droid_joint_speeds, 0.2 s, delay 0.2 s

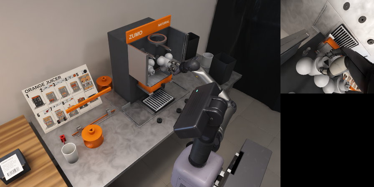R joints 144 97 68 97 77 69 17, 494 -516 1021, 97 -26 2, 3 6 -100, 29, tips 12 19 104, 20 60 105, 6 61 104, -8 36 46. Torso joints 603. Base. Camera -34 459 1775, 46 -58 -68, -78 -62 0

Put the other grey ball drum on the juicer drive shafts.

[-0.03, -0.07, -0.04, -0.09, 0.04, -0.08, -0.01, 0.83, 0.000, 0.000, 0.000, 0.000, 0.000, 0.000, 0.000, 0.000, 0.000, 0.000, 0.000, 0.000, 0.000, 0.000, 0.000, 0.00]
